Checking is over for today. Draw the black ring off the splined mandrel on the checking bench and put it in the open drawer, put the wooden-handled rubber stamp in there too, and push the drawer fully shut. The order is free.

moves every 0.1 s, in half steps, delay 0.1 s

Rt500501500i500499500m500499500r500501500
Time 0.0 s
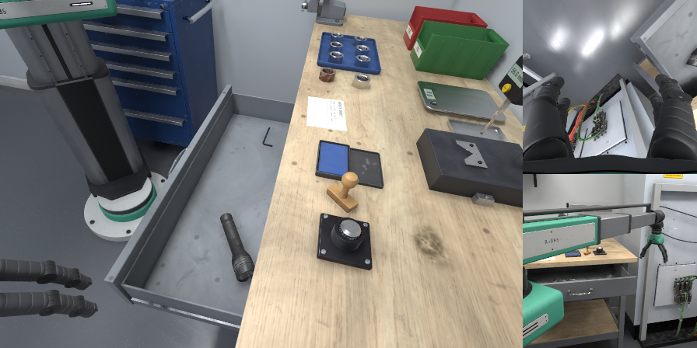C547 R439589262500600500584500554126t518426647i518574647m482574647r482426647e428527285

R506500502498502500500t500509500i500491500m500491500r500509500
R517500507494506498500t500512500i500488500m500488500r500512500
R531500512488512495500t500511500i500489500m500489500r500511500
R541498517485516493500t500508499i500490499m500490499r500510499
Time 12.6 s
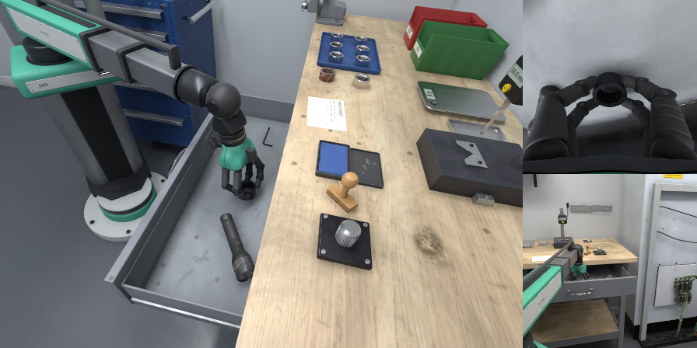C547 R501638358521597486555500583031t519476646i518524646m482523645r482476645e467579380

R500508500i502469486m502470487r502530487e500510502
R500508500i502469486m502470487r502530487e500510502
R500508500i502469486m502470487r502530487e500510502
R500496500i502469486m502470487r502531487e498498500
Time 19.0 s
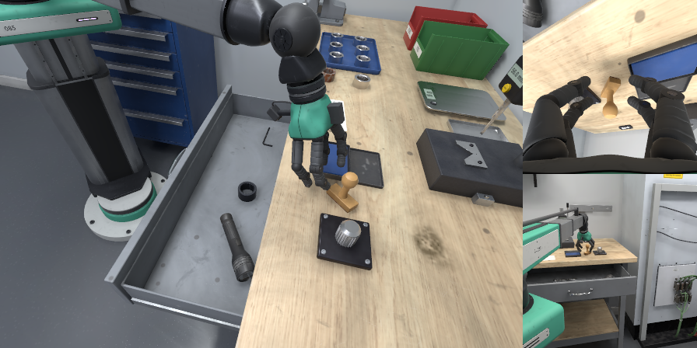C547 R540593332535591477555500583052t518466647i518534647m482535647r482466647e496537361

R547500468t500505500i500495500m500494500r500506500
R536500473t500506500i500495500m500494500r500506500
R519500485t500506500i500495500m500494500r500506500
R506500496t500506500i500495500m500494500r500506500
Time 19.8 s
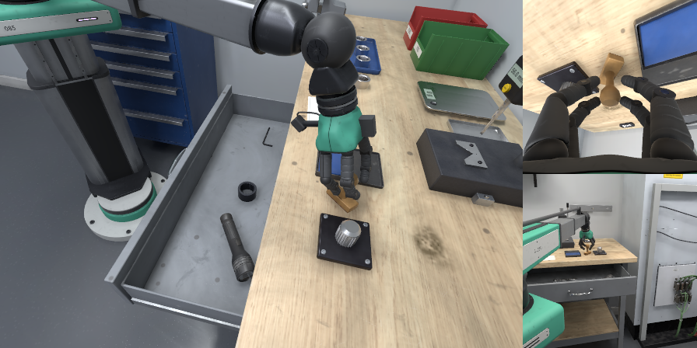C547 R549593326535591477555500583027t518480647i518523647m482522647r482478647e507537353

Rt500506500i500495500m500494500r500506500
Rt500506500i500495500m500494500r500506500
Rt500506500i500495500m500494500r500506500
Rt500506500i500495500m500494500r500506500
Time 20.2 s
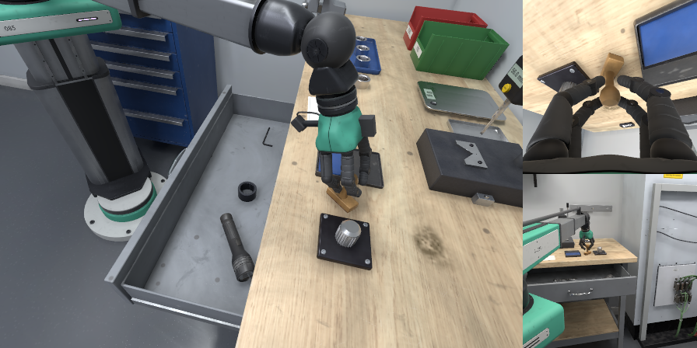C547 R549593326535591477555500583014t518487647i518518647m482515647r482485647e507537354

Rt500506500i500495500m500494500r500506500
Rt500506500i500495500m500494500r500506500
Ri500495500m500494500r500506500
Ri500495500m500495500
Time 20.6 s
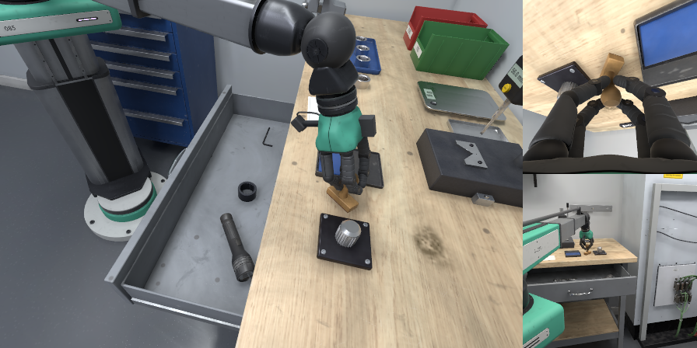C547 R549593326535591477555500583002t518494647i518512647m482509647r482492647e507537353

Ri500495500m500496499r500503499
Ri500494500r500503499
R500500500t500503498i500496498m500493497r500506497
R500490500t500507497i500492496m500489495r500511495e500490502
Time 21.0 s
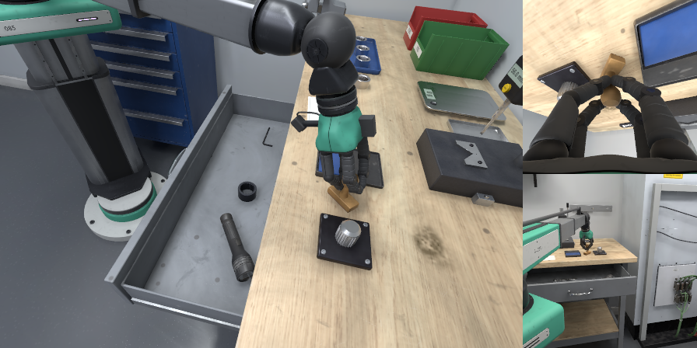C547 R549593326535591477555500583000t518495647i518508648m482507648r482493648e507537353

R500474500t500510495i500487493m500484492r500516492e500474502
R500462500t500510495i500486493m500484492r500516492e500462502
R500460500t500507496i500490495m500488494r500512494e500462502
R500470500t500506497i500492496m500489495r500511495e500470502
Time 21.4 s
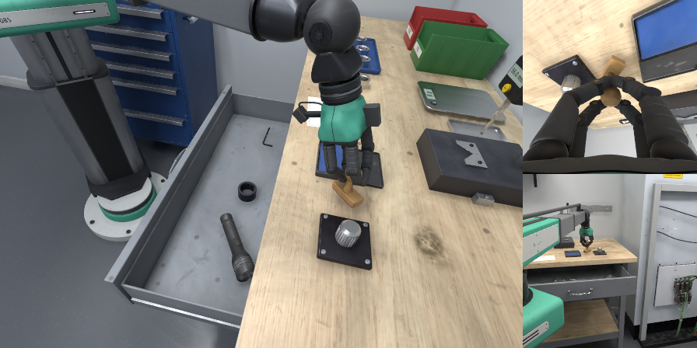C547 R549587326535591477555500583000t518497646i518508646m482506647r482495647e507532354

Ri500491496
hold
hold
hold
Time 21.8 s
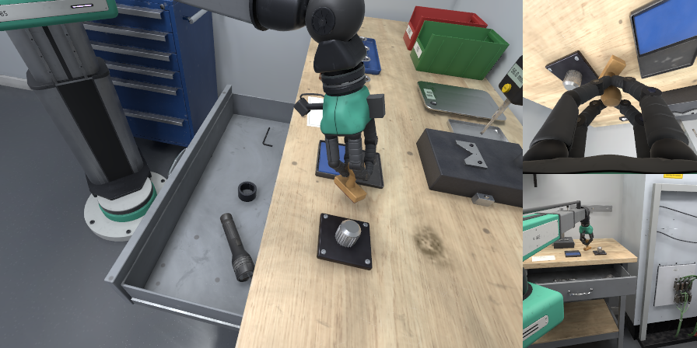C547 R549584326535591477555500583000t518497646i518508646m482506647r482494647e507529354

R498500502
R491500513
R484500529
R472498546500498500500
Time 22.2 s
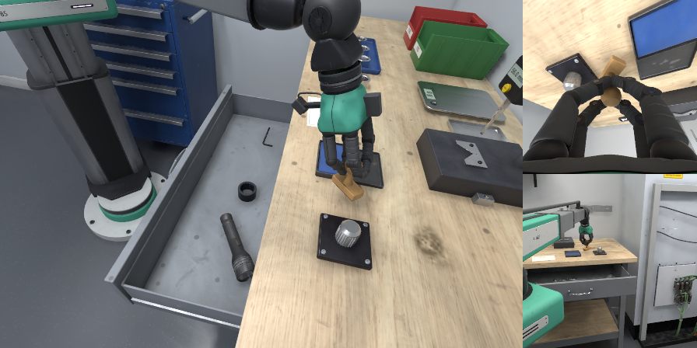C547 R548585328535591477555500583000t518497646i518508646m482506647r482494647e506529355

R463500557500496500500
R457500567500496500500
R454500575500494500500
R452500578500494500500
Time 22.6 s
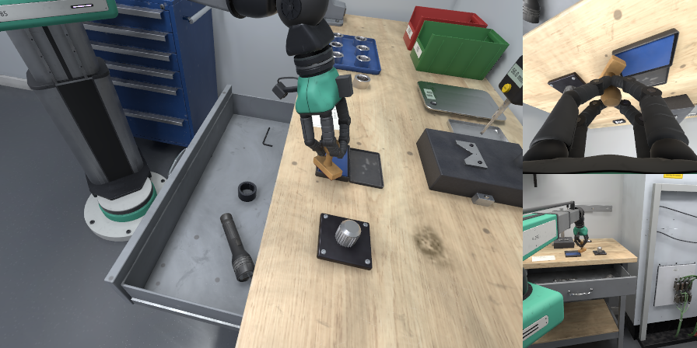C547 R539584341536591478553500585000t518497646i518508646m482506647r482494647e498529366

R452500578500496500500
R452500576500496500500
R454500579500494500500
R454500577500494500500
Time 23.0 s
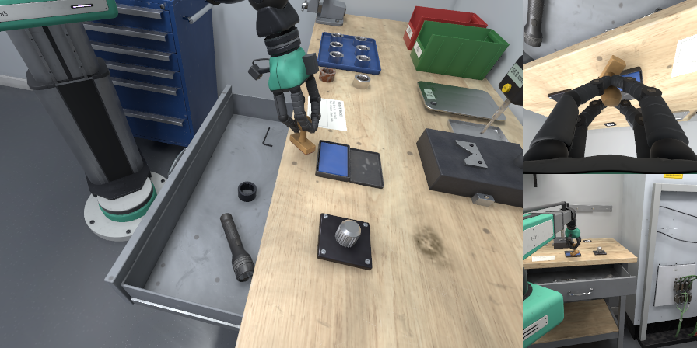C547 R528584358537590479550500587000t518497646i518508646m482506647r482494647e485529382

R452500576502494500500
R452502578502492500500
R452500576500492502500
R456500569500494500500
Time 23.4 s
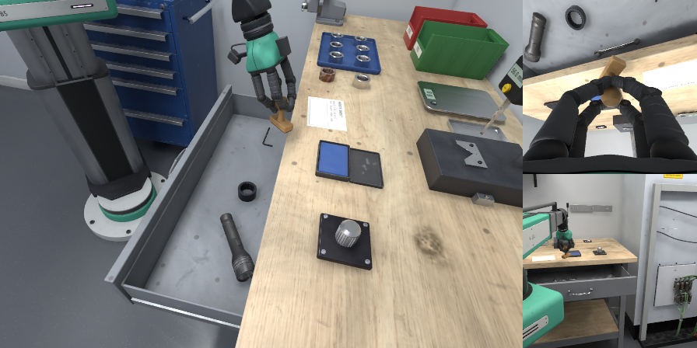C547 R518584376538591481545500589000t518497646i518508646m482506647r482494647e473529397

R463500563502494500500
R470500548
R479500534500498500500
R489500517500498500500
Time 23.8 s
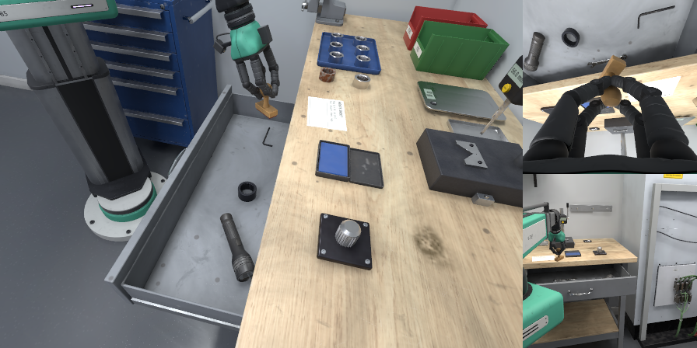C547 R510584388539591482542500591000t518497646i518508646m482506647r482494647e464529408

hold
hold
hold
R500500500
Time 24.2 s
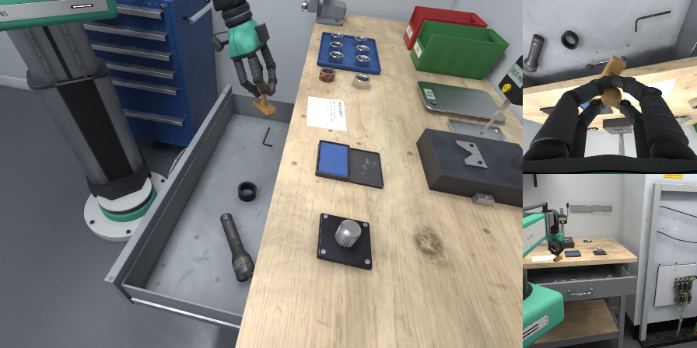C547 R509584389539591483541500591000t518497646i518508646m482506647r482494647e462529410

R500506500e502506500
R500516500e502516500
R500528500e502528500
R500538500e502536500
R500548500e504542498
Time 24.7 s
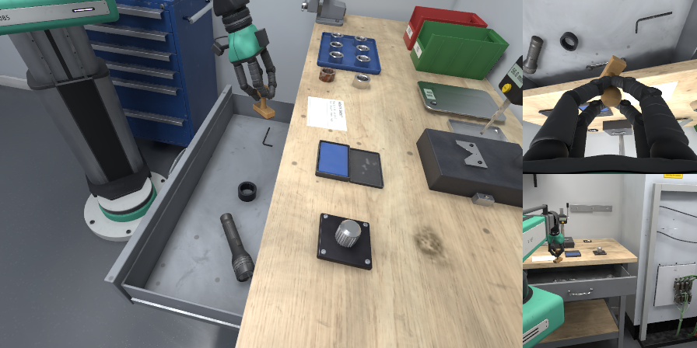C547 R509588389539591483541500591000t518497646i518508646m482506647r482494647e462532410

R500556500e508544497
R500556500e506544498
R500554500e504542498
R500552500e502542500
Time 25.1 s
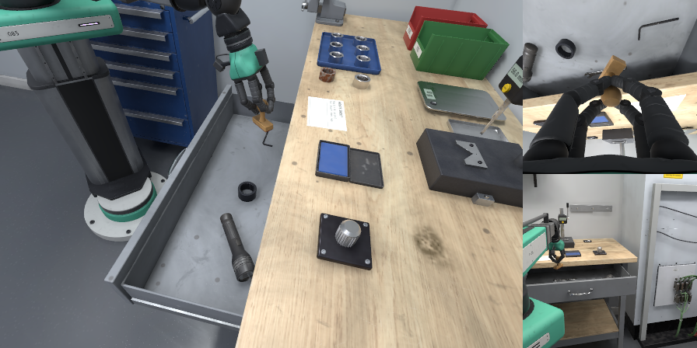C547 R509598389537591483541500591000t518497646i518508646m482506647r482494647e463542410

R500554500e502542500
R500554500e502542500
R500552500e502542500
R500554500e502542500
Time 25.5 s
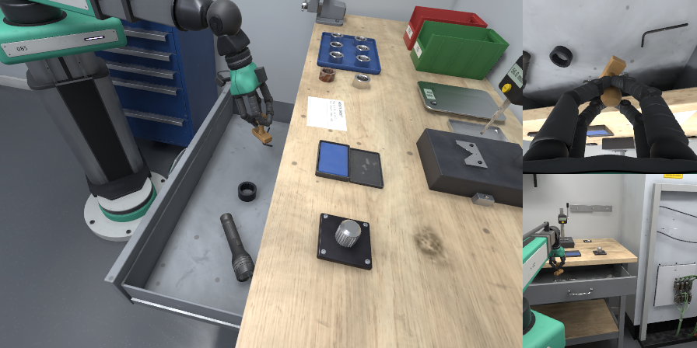C547 R509608390537591483541500591000t518497646i518508646m482506647r482494647e463552410

R500552500e502542500
R500552500e502542500
R500554500e502542500
R500552500e502542500
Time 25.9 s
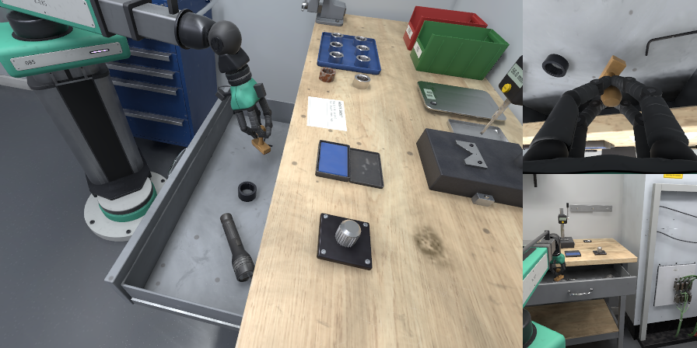C547 R509618390537591483541500591000t518497646i518508646m482506647r482494647e463562410

R500554500e502542500
R500552500e500542500
R500544500e496542502
R500532500e494536504
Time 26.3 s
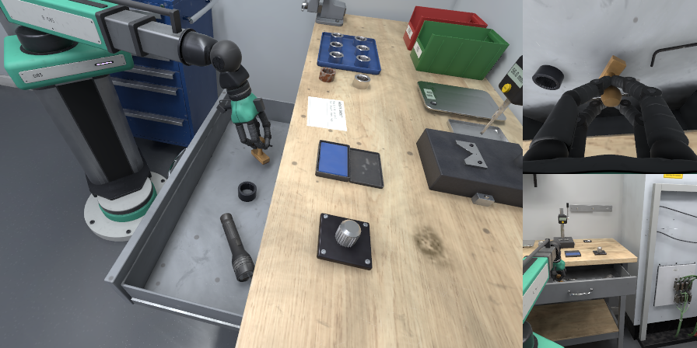C547 R509628389537591483541500591000t518497646i518508646m482506647r482494647e463572410

R500518500e498518502
Rt500507497i500490496m500488495r500512495
hold
Rm500487494r500513494
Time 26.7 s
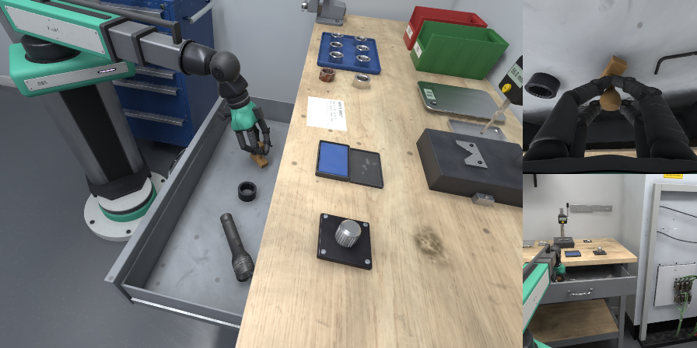C547 R509633389539591483541500591000t518497646i518508646m482506647r482494647e462577410

Ri500489495
hold
Rt500505497i500491496m500489495r500510495
Rt500494500i500502499m500502498r500498498
Rt500480500i500515500m500517499r500483499
Rt500478501i500521501m500523500r500477500
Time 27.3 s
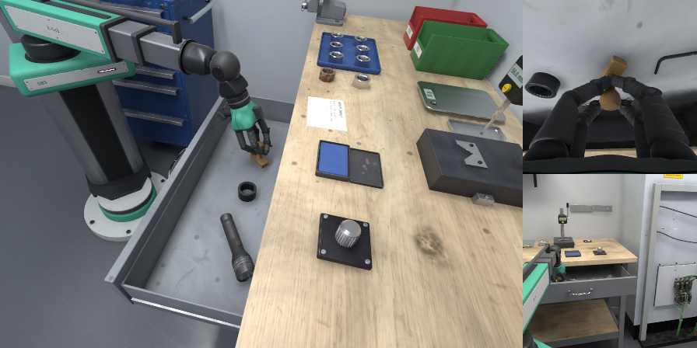C547 R509633390539591483541500591000t518495646i518508646m482506647r482494647e462577410

Rt500481501
Rt500490500
Ri500504500
hold
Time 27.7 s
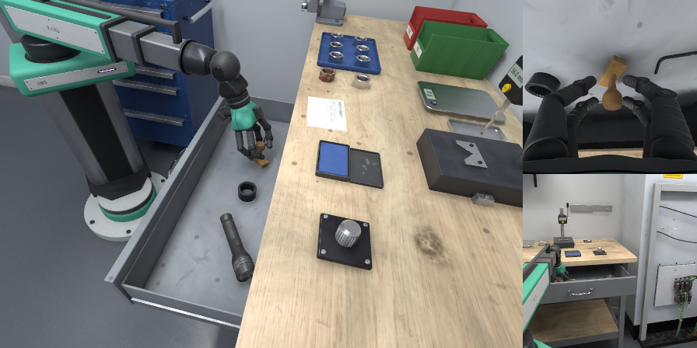C547 R509633389539591483541500591039t518472647i518527647m482527647r482473647e462577410

hold
hold
R500496500
R500486500e500486500
R500472500e500472500
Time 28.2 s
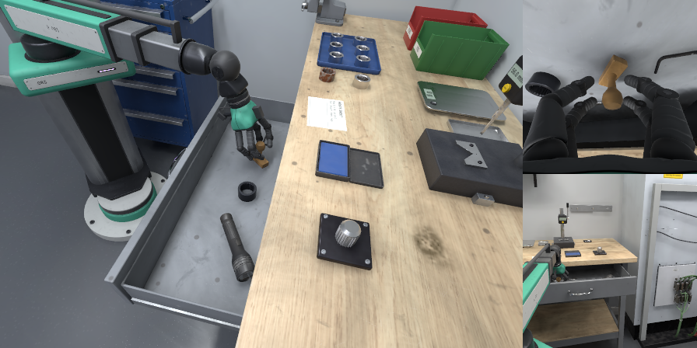C547 R509632390539591483541500591042t518471647i518529647m482529647r482471647e462577410

R500458500e498462502
R500446500e494456504
R498444500e494456504
R498446500e496458504
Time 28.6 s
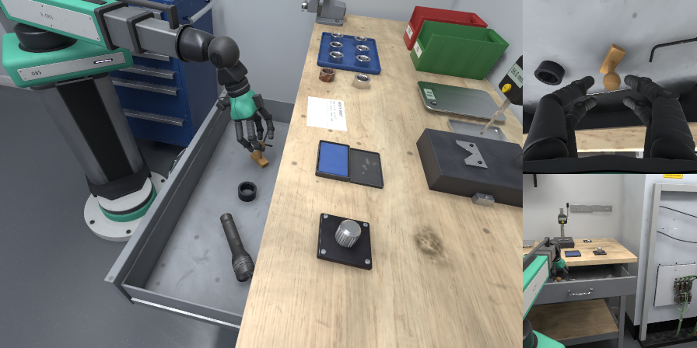C547 R509623389540590482541500591042t518471647i518529647m482529647r482471647e462569410

R500448500e500458502
R500448500e500458500
R500448500e500458500
R500452500e502458500
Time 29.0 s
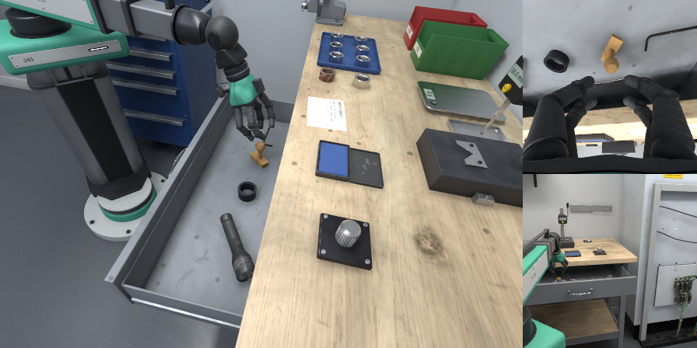C547 R509613389540590482541500591042t518471647i518529647m482529647r482471647e461559411

R500464500e508460497
hold
hold
hold
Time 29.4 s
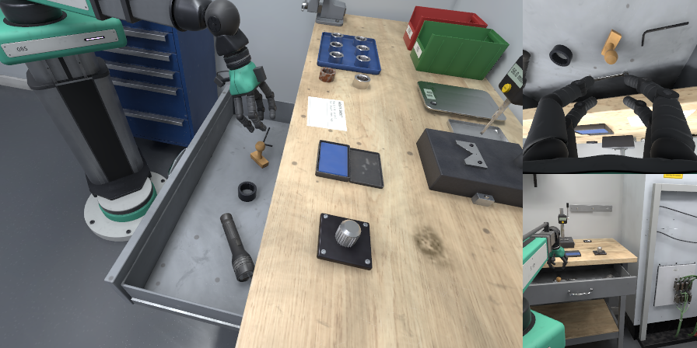C547 R509607390539591483541500591042t518471647i518529647m482529647r482471647e462551410

hold
hold
R484500497500498502500t500505500i500494500m500494500r500505500
R464500493500496502500
R445502490500494502500t500505500r500505500
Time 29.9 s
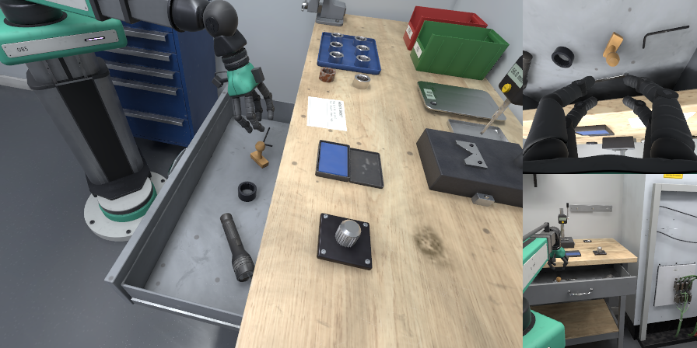C547 R506607389538591483540500592037t518473647i518526647m482527647r482473647e461551410

R429504488502492504500i500496499m500495499r500504499
R415504485502490506500t500507498i500490497m500489497r500511497
R407504483502490506500t500501500i500500499m500500499r500501500
R405504483502490504500i500502501m500503501
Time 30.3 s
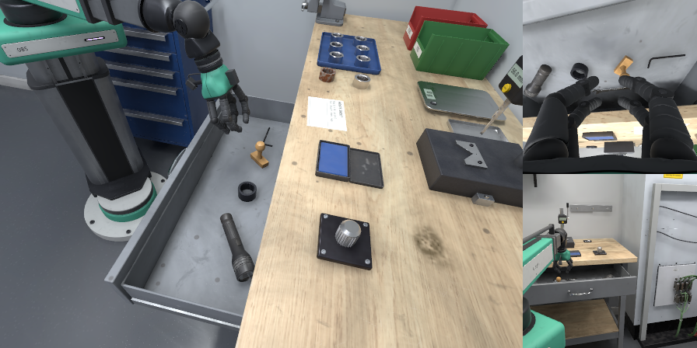C547 R490608386536592486534501594023t518479646i518519645m482518646r482481645e448551407

R405504483502490504500
R405504483502492506500m500503501
R405504483502492506500i500501500
R405504483502492506500
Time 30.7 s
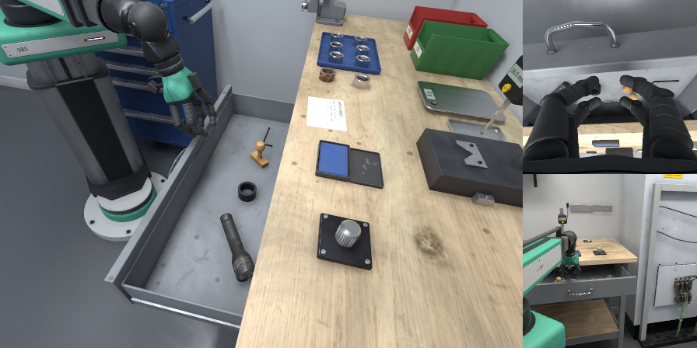C547 R468609382534593490527500596029t518477647i518522647m482523647r482478647e429551403

R405504483502494506500
R413504483502496506500
R425502486502496506500
R441502489
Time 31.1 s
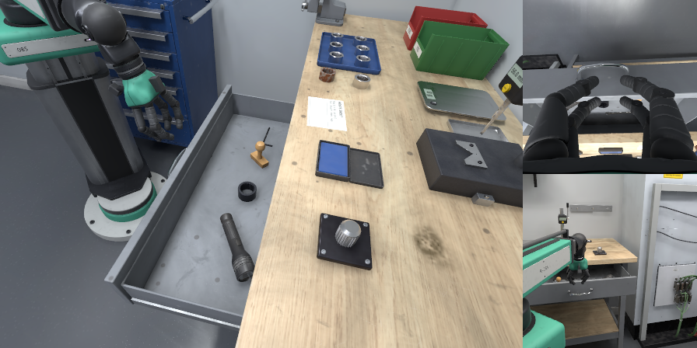C547 R448609378531595493523500597029t518477647i518523647m482523647r482478647e412551399

R459502491500498502500
R478504494
R494502498500500502500
hold
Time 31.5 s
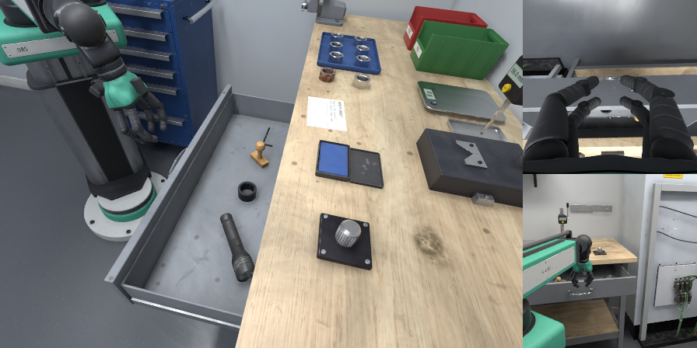C547 R440610376530595494521500598029t518477647i518523647m482523647r482478647e404551398

hold
hold
R500508500e502508500
R500520500e500520500
R500534500e500534500
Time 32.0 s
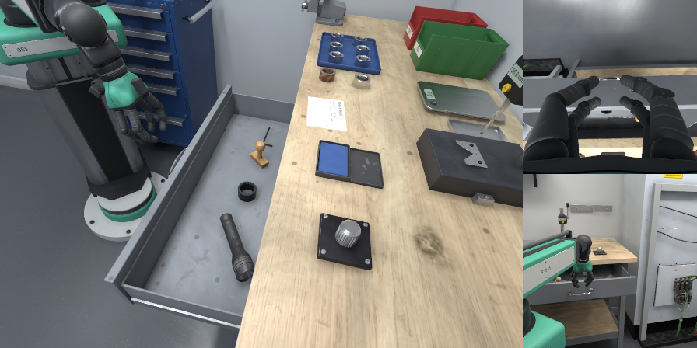C547 R440610376529595493521500598029t518477647i518523647m482523647r482478647e405552398

R500544500e502540498
R500554500e506544498
R500556500e508544499
R502556500e504542498
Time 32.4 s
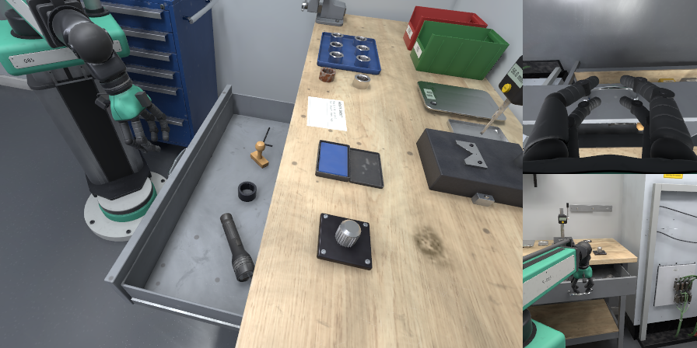C547 R440619376529596494521500598029t518477647i518523647m482523647r482478647e405560398

R502556500e504542498
R500554500e500542500
R500556500e500542500
R500552500e500542500
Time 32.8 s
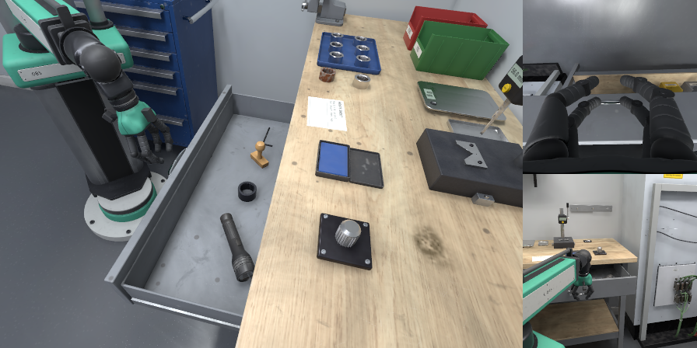C547 R440629376528596494521500598029t518477647i518523647m482523647r482478647e406570398

R500554500e500542500
R500552500e500542500
R500544500e496542502
R500532500e494534502
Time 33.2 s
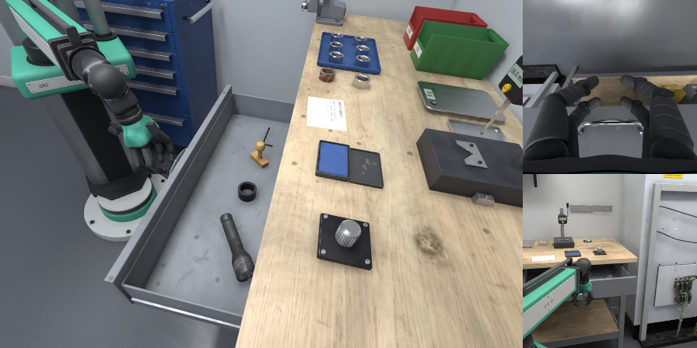C547 R441639376528596494521500598029t518477647i518523647m482523647r482478647e406580398

hold
hold
hold
hold
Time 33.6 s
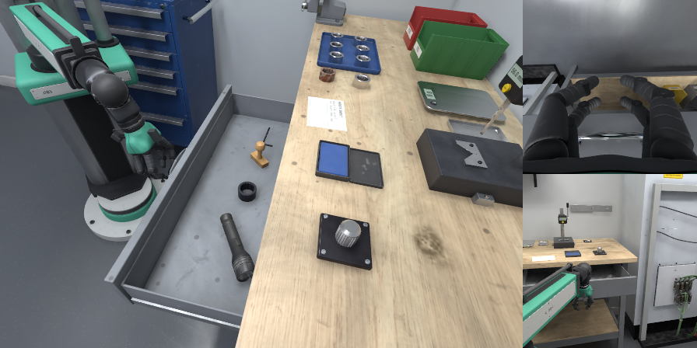C547 R441643376529595493521500598029t518477647i518523647m482523647r482478647e405585398

hold
R512500497500500498500
R527498494
R533498493498500496500
R533498493
